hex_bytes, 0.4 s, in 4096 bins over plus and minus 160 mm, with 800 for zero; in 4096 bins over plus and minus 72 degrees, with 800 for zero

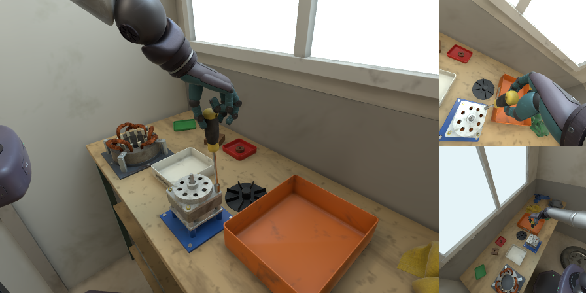R -26 227 489, -1 100 0, 91 0 41, 34, tips 15 24 125, 23 66 124, 6 81 125, -10 40 66, -22 39 60. Base. Camera 1360, -3 51 86, 100 5 0

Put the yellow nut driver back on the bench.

8047F5777800800800CB7800800800800800800800800800800800800800800800800800800
